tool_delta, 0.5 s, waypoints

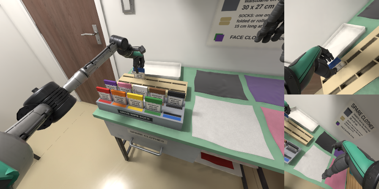R 278 101 257, 0 100 0, 34 0 94, 96, tips 15 -12 123, 21 106 124, 4 106 125, -13 107 122, -28 104 102. L -40 330 607, 2 100 8, -50 8 -86, 31, tips 15 -23 124, 20 -70 125, 4 -70 125, -13 -70 122, -28 -72 109. Base. Head 20 30. Camera 1231, -5 66 75, 100 7 0

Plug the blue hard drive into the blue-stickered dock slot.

R500500500 L500500500500500500485t500492500i501507500m500509500r500511500l500509500 B500500500
